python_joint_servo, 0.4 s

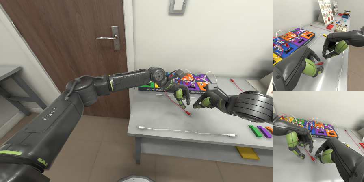R joints 113 74 -115 134 50 -61 101, 450 -246 81, 20 33 -92, 93 -37 7, 0, tips 15 43 124, 17 54 126, 6 43 69, -10 40 62, -21 40 56. L joints 84 5 -86 72 104 -45 28, 461 -203 73, -48 -42 -77, -70 71 5, 11, tips 15 -29 124, 15 -66 125, 7 -44 74, -10 -41 66, -22 -39 60. Torso joints 239. Base. Head 6 42. Camera 105 6 465, 74 8 -67, 10 -100 0
right.servo_j([1.966, 1.298, -2.000, 2.339, 0.873, -1.066, 1.757])
right.gripper.move(0.000)
right.move_thumb(0.015, 0.043, 0.124)
right.move_index(0.017, 0.054, 0.126)
right.move_middle(0.006, 0.043, 0.069)
right.move_ring(-0.010, 0.040, 0.062)
right.move_little(-0.021, 0.040, 0.056)
left.servo_j([1.465, 0.085, -1.502, 1.264, 1.824, -0.785, 0.487])
left.gripper.move(0.011)
left.move_thumb(0.015, -0.029, 0.124)
left.move_index(0.015, -0.066, 0.125)
left.move_middle(0.007, -0.044, 0.074)
left.move_ring(-0.010, -0.041, 0.066)
left.move_little(-0.022, -0.039, 0.060)
torso.move(0.239)
base.move(0.000, 0.000, 0.000)
head.move(0.100, 0.733)

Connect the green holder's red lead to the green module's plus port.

right.servo_j([1.854, 1.334, -2.034, 2.372, 0.751, -1.071, 1.897])
right.move_thumb(0.016, 0.047, 0.123)
right.move_index(0.017, 0.050, 0.124)
right.move_middle(0.006, 0.043, 0.068)
right.move_ring(-0.010, 0.040, 0.061)
right.move_little(-0.021, 0.040, 0.055)
left.servo_j([1.379, 0.024, -1.496, 1.172, 1.812, -0.758, 0.393])
left.move_thumb(0.015, -0.028, 0.124)
left.move_little(-0.021, -0.039, 0.060)
